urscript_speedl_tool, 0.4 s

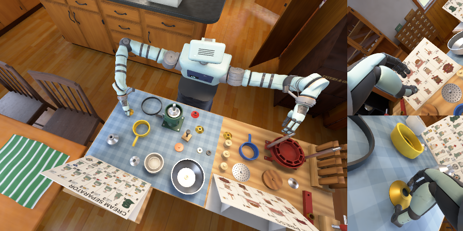R -285 971 535, 0 100 0, 19 0 -98, 32, tips 13 9 91, 12 71 92, 5 36 62. L 509 610 271, -14 94 -31, 38 34 86, 28, tips 13 -19 105, 20 -60 105, 6 -60 106. Base. Camera 970, 3 88 47, 100 -3 0

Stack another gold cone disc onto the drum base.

speedl(in_tool([-0.002, 0.001, -0.027, 0.00, 0.00, 0.00]), a=5) # right
rq_move(201) # right
set_thumb([0.000, 0.006, 0.000]) # right
set_index([0.001, -0.002, -0.001]) # right
set_middle([0.000, 0.000, -0.007]) # right
speedl(in_tool([0.000, -0.001, 0.001, 0.00, 0.00, 0.00]), a=5) # left
rq_move(167) # left
set_thumb([0.000, 0.000, 0.000]) # left
set_index([0.000, 0.000, 0.000]) # left
set_middle([0.000, 0.000, 0.000]) # left
set_base([0.000, 0.000, 0.000])
